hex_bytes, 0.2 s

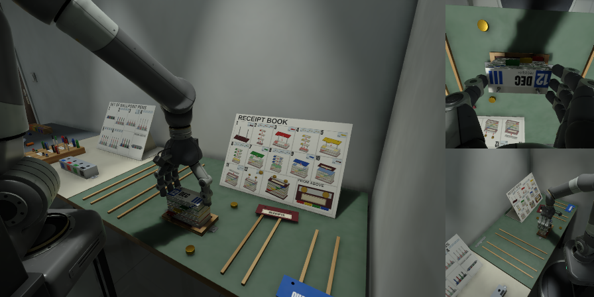R -120 349 575, 0 100 0, -84 0 54, 121, tips 0 -75 176, 30 69 178, 0 69 178, -30 68 178. Base. Camera 449, -1 35 94, 100 3 0

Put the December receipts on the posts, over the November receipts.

8008007F68008008004C380079D7F180082C80980083F80780083E807800800800
